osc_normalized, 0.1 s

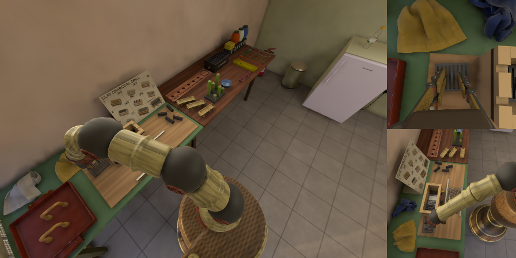R 702 363 66, 32 8 -94, 25 -97 0, 32. Base. Camera 34 149 953, 43 -38 -82, -66 -76 1

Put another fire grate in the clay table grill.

[-0.004, -0.001, -0.019, 0.000, 0.000, 0.000, 0.56, 0.000, 0.000, 0.000]
